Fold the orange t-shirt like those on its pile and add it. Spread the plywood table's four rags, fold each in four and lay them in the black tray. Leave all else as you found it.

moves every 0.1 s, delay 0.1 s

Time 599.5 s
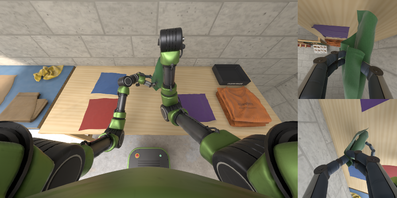C558 R524592382501591541485540410000t500496641i512505644m488505644e533626309 L513644379591541504496499600007t500513646i512489647m488489647e451650278 E500558

Lt500494500i500505500m500505500
Lt500495500i500506500m500506500
Lt500494500i500506500m500506500
Lt500496498i500504498m500503498
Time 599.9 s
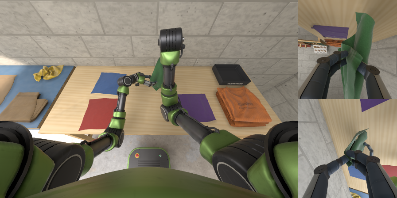C558 R524592382501591541485540410000t500496641i512505644m488505644e533626309 L512645380591541504496499600000t500507646i512494647m488494647e451649278 E500558

L500499499t500485492i500512494m500511494
Lt500476486i500520490m500519490
Lt500473484i500523488m500522489
hold
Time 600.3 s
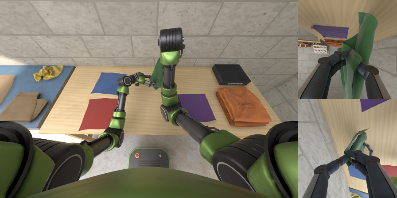C558 R524592382501591541485540410000t500496641i512505644m488505644e533626309 L512645380591541504496499600000t500505645i512496647m488496646e451649278 E500558

hold
hold
hold
hold
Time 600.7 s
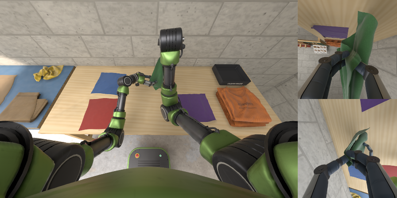C558 R524592382501591541485540410000t500496641i512505644m488505644e533626309 L512645380591541504496499600000t500504645i512497647m488497647e451649278 E500558

hold
L500499499
hold
hold
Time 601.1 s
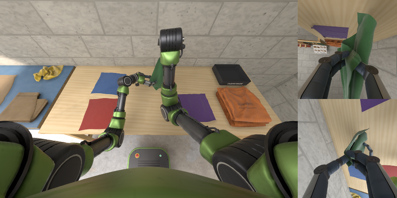C558 R524592382501591541485540410000t500496641i512505644m488505644e533626309 L512645380591541504496499600000t500504645i512497647m488497647e451649278 E500558

hold
hold
hold
hold
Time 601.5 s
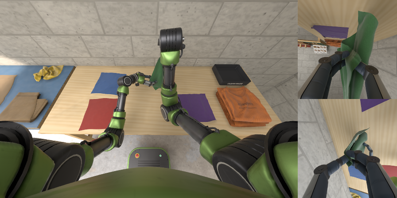C558 R524592382501591541485540410000t500496641i512505644m488505644e533626309 L512645380591541504496499600000t500504645i512497647m488497647e451649278 E500558

hold
hold
hold
hold
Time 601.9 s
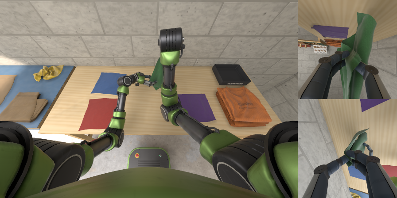C558 R524592382501591541485540410000t500496641i512505644m488505644e533626309 L512645380591541504496499600000t500504645i512497647m488497647e451649278 E500558

hold
hold
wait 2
R501501499 L495499499500499503500
R502502499 L489498500501498506500
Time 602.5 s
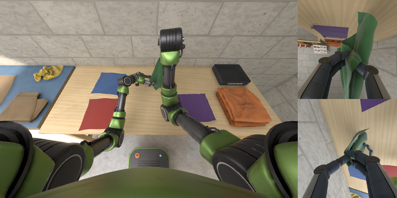C558 R524592382501591541485540410000t500496641i512505644m488505644e533626309 L512645380591541504496499600000t500504645i512497647m488497647e451649278 E500558

R503504499 L482497500502497510500
R503505499499499500500 L476495501502497513500
R503506500 L472493501503497515500
R503507500 L471491501503496516500i500520489
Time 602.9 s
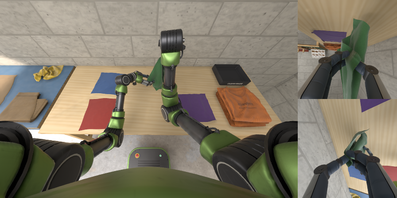C558 R525593382501592540485540410000t500496641i512505644m488505644e534627308 L506644380586550507494496600000t500504645i512497647m488497647e450649279 E500558

R504507500499500500500 L471489501503496517500
R504507500 L472488501503496517500
R504507500499500500500 L473486501503496517500
R504508500 L474484501503496517500
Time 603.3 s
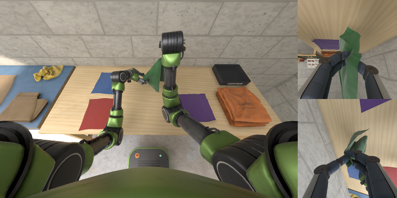C558 R526596382501592539485539409000t500496641i512505644m488505644e535628307 L496641381574566513490491599000t500504645i512497647m488497647e449648281 E500558

R504507500499500500500 L476482501503496518500
R504507500499500500500 L478481501503496518500
R504507500 L480480501503496518500
R504507500499500500500 L481478502504496517500
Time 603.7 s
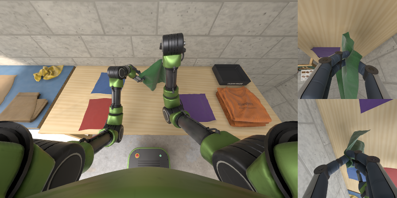C558 R527598383501592538485538409000t500496641i512505644m488505644e536629307 L489636382561577518488486598000t500504645i512497646m488497647e450647284 E500558

R504507500499499500500 L482476501504496517500
R504507500 L483475501503496517500
R504507500499500500500 L485474501503496517500
R504507500499500500500 L487474501503496517500
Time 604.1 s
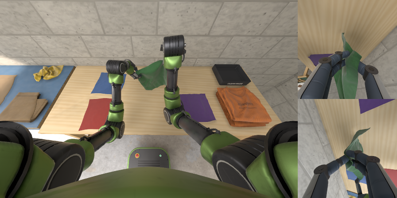C558 R528601383501593537486537408000t500496641i512505644m488505644e537630306 L483630383545586524487480597000t500504645i512497646m488497647e451644289 E500558

R504507501499500500500 L489473501503496517500
R504507501 L491472501503496517500
R504507500499500500500 L494471501503496517500
R504508500 L496471501503495517500
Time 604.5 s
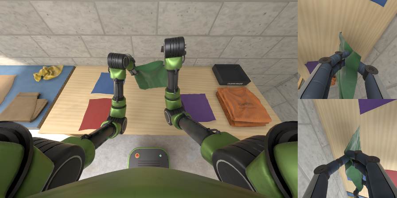C558 R529603383501593536486536408000t500496641i512505644m488505644e538631305 L479622384528592528487474596000t500504645i512497646m488497647e455641295 E500558

R504508500499500500500 L498470501503495518500
R504508500499499500500 L499471501503496517500
R504506500 L500474501503497515500
R503504500499500500500 L501479500503497512500
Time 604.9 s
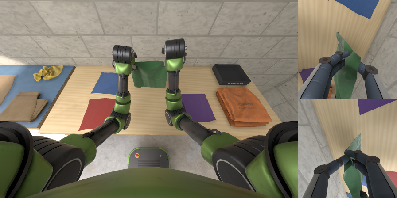C558 R530606384500594535486535407000t500496641i512505644m488505644e539632304 L477613384509594532488469594000t500504645i512497646m488497647e460636300 E500558

hold
L501492499501499504500
L500497499
hold
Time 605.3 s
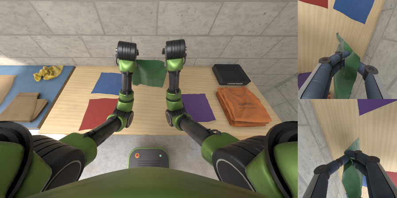C558 R531607384501594534486534407000t500496641i512505644m488505644e540633303 L477609385501594534489466593000t500503645i512497646m488497647e464633303 E500558

hold
hold
hold
hold
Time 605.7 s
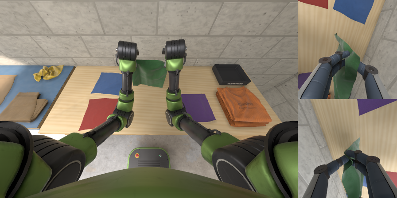C558 R531607384501594534486534407000t500496641i512505644m488505644e540633304 L477609385501594534489466593000t500503645i512497646m488497647e464633303 E500558

hold
hold
hold
hold
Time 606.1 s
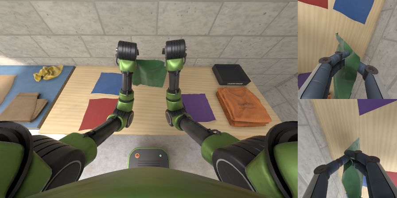C558 R531607384501594534486534407000t500496641i512505644m488505644e540633304 L477609385501594534489466593000t500503645i512497646m488497647e464633303 E500558

hold
hold
hold
hold
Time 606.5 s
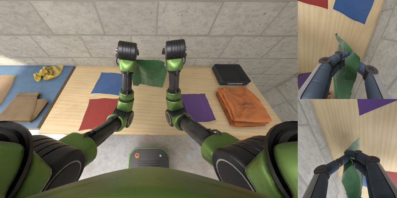C558 R531607384501594534486534407000t500496641i512505644m488505644e540633304 L477609385501594534489466593000t500503645i512497646m488497647e464633303 E500558

hold
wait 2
R500503504 L499504504
R501507510500499500500 L499510510
R502515517499499500500 L498520517499501501500
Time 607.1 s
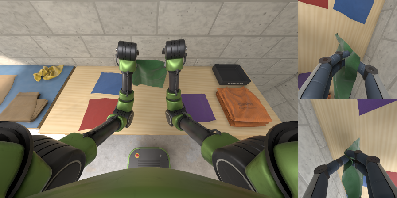C558 R531607385501594534486534407000t500496641i512505644m488505644e540633304 L477609385501594534489466593000t500503645i512497646m488497647e464633303 E500558

R503522521498498499500 L497528521
R503528519498498499500 L497536519498502501500
R502533514498498499500 L497541515498502500500
R501537506 L498543507499502500500
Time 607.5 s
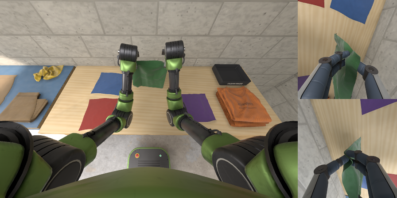C558 R532613390501595533488532406000t500496641i512505644m488505644e542633303 L477617391500594533490467594000t500503645i512497646m488497647e462635301 E500558

R501539498500498500500 L498543498
R501538486 L499539487
R500535476501499500500 L500535478501501500500
R500532468502500500500 L500530470
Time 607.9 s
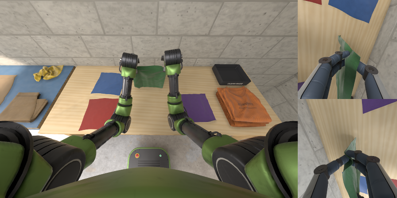C558 R532626390500595532490532406000t500496641i512505644m488505644e544640294 L476632391501595532492468595000t500503645i512498646m488497647e459642292 E500558

R500530464 L500527466501500501500
R500528462 L500525465501500500500
R499528461 L500524465501500500500
R499528461501500500500 L499525465501500500500
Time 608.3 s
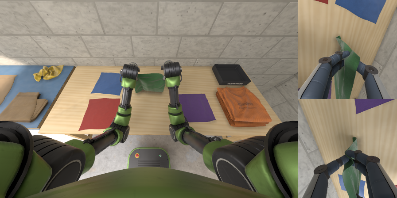C558 R532635381500594533490533406000t500496641i512505644m488505644e546646284 L476639383501594533493467594000t500503645i512498646m488496647e458647283 E500558

R500529462 L499526465502500500500
R500530463502500500500 L499527465
R500530464503500500500 L500528466503500500500
R500531464503500499500 L500528467503500500500
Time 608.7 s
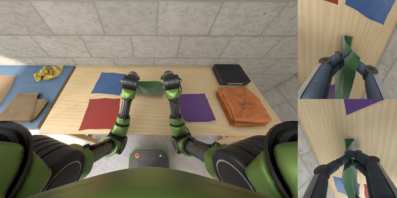C558 R532644370500594535490534407000t500496641i512505644m488505644e549652269 L476648372501594535493466594000t500503645i512498646m488496647e454652270 E500558

R500532465503500499500 L500529467503500500500
R499533465503500500500 L499530468503500500500
R500533465503500500500 L499530468503500500500
R500532465504500500500 L500530468504500500500
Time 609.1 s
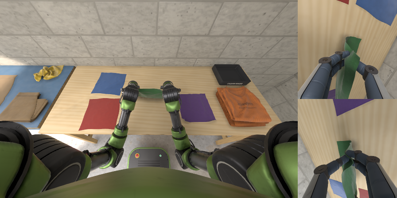C558 R532654359501593538490538408000t500496641i512505644m488505644e553655253 L476657363501593538492462592000t500503645i512498646m488496647e450655256 E500558

R500532465504500500500 L500529467504500500500
R500531464504500500500 L500529467504500500500
R500531464504500500500 L499528466504500500500
R500531463505500500500 L499528467505500500500
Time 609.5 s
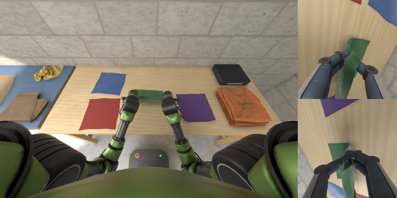C558 R532664349501591542490541410000t500496641i512505644m488505644e559655236 L476666353501591541492459591000t500503645i512497646m488496647e444656241 E500558

R500531463505500500500 L499528466505500500500
R499530462506499500500 L500527466506500500500
R500530462506499500500 L500527465506500500500
R500529462506499500500 L500526465506501500500
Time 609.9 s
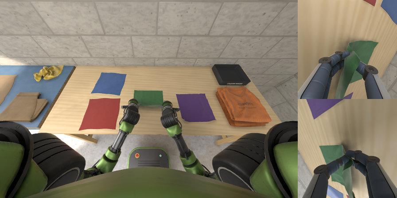C558 R531674338501589546490546412000t500496641i512505644m488505644e568652222 L475675343501589546492454588000t500503645i512497646m488496647e436654228 E500558

R500528463505500500500 L500526465505501500500
R500524468504500500500 L499522469504500500500
R500519474503500500500 L499517475503500500500
R500512483 L500510485
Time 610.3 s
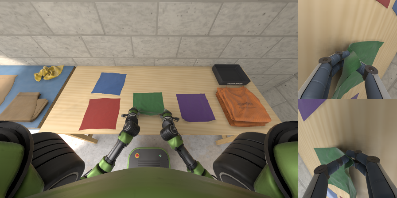C558 R531683327501586552490551415000t500496641i512505644m488505644e579647213 L475683333501586551493449586000t500503645i512497646m488496647e426650219 E500558

L500505492
L500502497
hold
hold
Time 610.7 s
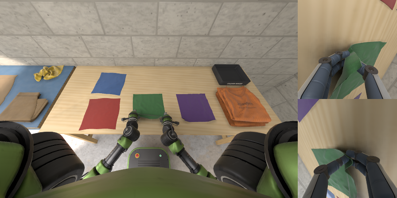C558 R531686322501585553490553416000t500496641i512505644m488505644e584645211 L475686329501585553493447585000t500503645i512497647m488496647e423648217 E500558

hold
hold
hold
R499500501 L500500500
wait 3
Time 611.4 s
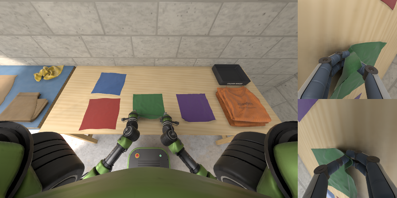C558 R531686323501585553490553415000t500496641i512505644m488505644e583645212 L475686329501585553492447585000t500503645i512497647m488496647e423648217 E500558

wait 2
R500499499t500513493i500489495m500489495
R500498499499500500500t500508496i500493497m500493497 L500498499499500500500t500484490i500513493m500514492
R500497498t500506497i500495498m500495498 L500498498t500495497i500504498m500505497
R500497498498500500500t500503499i500497499m500497499 L500497497498500500500t500509500i500491500m500492499
R499497497498500500500t500495502i500504501m500504501 L499498496498500500500t500506501i500495500m500496499
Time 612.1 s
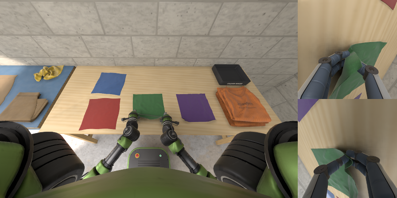C558 R531685322501585552490552415000t500496641i512506644m488506644e583645212 L475685328501585552492448585000t500504644i512497646m488496647e423648217 E500558

R499498496497500500500t500490504i500508503m500508503 L499498495497500500500t500513502i500488500m500489500
R500499496496500500500t500488503i500509502m500510502 L500498495496500500500t500507501i500494500m500494500
R500499496494500500500t500490503i500508502m500508502 L500499495494500500500t500507500i500493500m500493500
R500499495493500500500t500494501 L500499494493500500500
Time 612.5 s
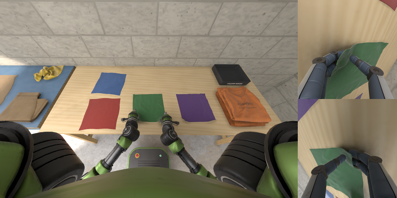C558 R531685321501587549490549413010t500486645i512513646m488513646e583645212 L475685327501587549493451587011t500515646i512487646m488487646e423648217 E500558

R500499494492500500500t500496500i500504500m500503500 L500499492492500500500t500504500i500496500m500495500
R500500493491500500500t500497500i500504500m500504500 L500499490491500500500t500504500i500496500m500495500
R500500490490500500500t500497500 L500499486490500500500i500496500
R500500487488500500500t500497500i500503500m500504500 L500500482488500500500t500503500i500496500m500497500
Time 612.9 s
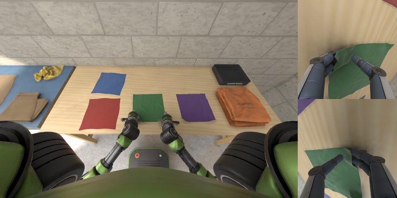C558 R531685319501591541490541409021t500481645i512518647m488518647e582646212 L475685324501591541492459591020t500519646i512482646m488482646e424649217 E500558

R500499484488500500500 L500500478488500500500
R499500482487500500500i500502500 L500500475488500500500t500502500m500498500
R499500480488500500500t500499500 L500501473488500501500
R499499479488500500500 L500500472488500501500
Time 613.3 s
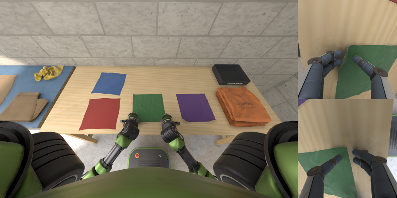C558 R531685314501596529490529405026t500478645i512521647m488521647e581647213 L475685317501596529492471595026t500522646i512479646m488479646e423649217 E500558

R500497479489500500500 L499497472489500500500
R500493480490500500500 L500493474490500500500
R500490483492500500500 L499490479492500500500
R500490487 L500490484494500500500
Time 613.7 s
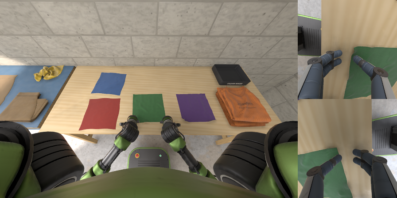C558 R531684307501599517490517402027t500478645i512521647m488521647e581647213 L475684308500598517492483598027t500522646i512479646m488479646e421648217 E500558

R500493492497500500500 L500492490
R500496495
R500498498 L500498498
hold
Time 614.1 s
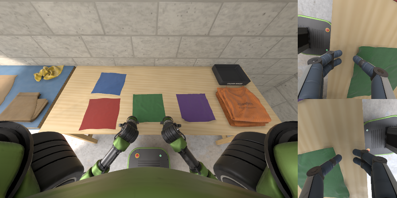C558 R531682305501599515490515402027t500478645i512521647m488521647e581647213 L475682305500599514492486599027t500522646i512479646m488479646e420648217 E500558

hold
R500491505499500500500t500499500m500501500 L499491505499500500500i500499500
R500482512t500498500i500502500m500502500 L499482512t500502500i500498500m500498500
R499473525498500500500 L498473526498500500500
R499469539497500500500t500497500i500503500m500503500 L497469539497500500500t500503500i500497500m500497500
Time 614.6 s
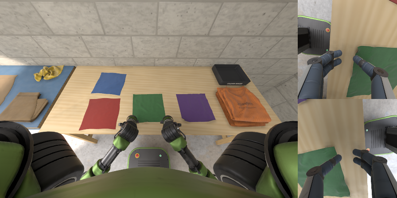C558 R531680306501599514490514401028t500477646i512522647m488522647e579648215 L475680307500599514493486599027t500523646i512478647m488478646e422649218 E500558

R499473551496499500500t500498500 L496473552496500500500
R498480560495499500500t500498500i500502500m500503500 L495480559496501500500t500502500i500497500m500498500
R498488564495499500500i500502500 L494488563495501500500
R497492566495499500500t500498500i500502500m500502500 L494492564496501500500t500502500i500498500m500498500
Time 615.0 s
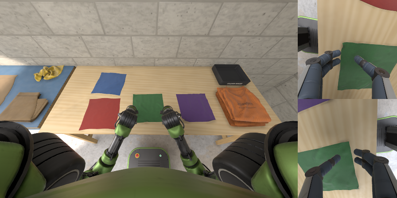C558 R530672320500600510490510401033t500474646i512524647m488525647e565654228 L474672320500600510493490599033t500526646i512476647m488476646e436654230 E500558

R497494566496498500500 L494495564496501500500
R497495566496498500500t500498500i500502500m500501500 L495496563496501501500t500502500i500499500m500498500
R497496566496498500500 L495497563495501501500i500499500
R497498565496498500500m500501500 L496498563495501500500i500499500
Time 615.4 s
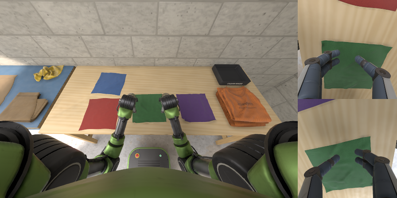C558 R529670340500600504492504400037t500472646i512526647m488526647e554656249 L472670340500600504494496600037t500528646i512474647m488474646e447656249 E500558

R497503565496499500500 L496502563496501500500m500499500
R497508564497499500500 L496507562497501500500
R496516561497499500500 L496516559498501500500
R497523556498499500500 L496523555498501500500
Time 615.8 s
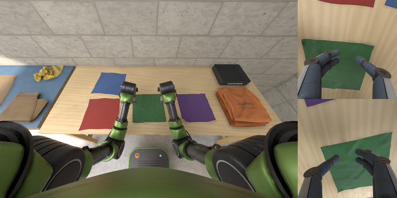C558 R529671360500600499494499400039t500472646i512527647m488527647e549652269 L471671360500600499495501600039t500528646i512473647m488473646e452653268 E500558

R497526546498499501500 L497526545498501500500
R498524535499499501500 L498524534
R499517521 L499517520
hold
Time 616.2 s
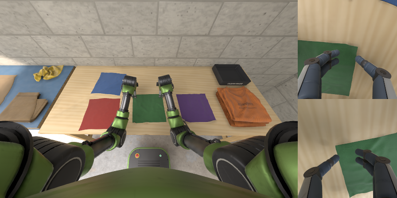C558 R528679377500600495495495400039t500472646i512527647m488527647e547647282 L470679376500600495496505600039t500528646i512473647m488472646e454648281 E500558

L500503503
hold
hold
hold
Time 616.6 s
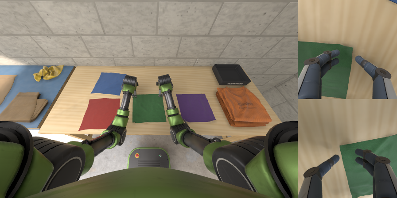C558 R528680379499600496495496400039t500472646i512527647m488527647e547647283 L470681378500600496496504600039t500528646i512473647m488472646e454648281 E500558

R500502499 L500502499
R499505499 L501505499
R499509500 L501509499
R499513500 L501512499
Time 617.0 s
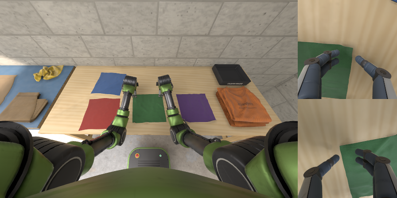C558 R527681379499600496495496400039t500472646i512527647m488527647e547647282 L470682378500600496496504600039t500528646i512473647m488472646e453648281 E500558

R499515501 L501515500
R499516501 L501516500
R499514500 L501514500
R499511500 L501511499
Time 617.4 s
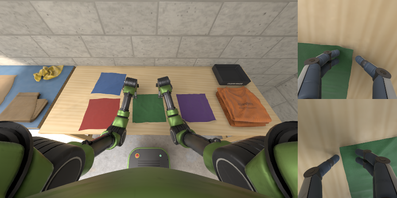C558 R527687380500600496495496400039t500472646i512527647m488527647e547647282 L471687378500600496496504600039t500528646i512473647m488472646e453648280 E500558

hold
hold
Rt500499500 Lt500501500
hold
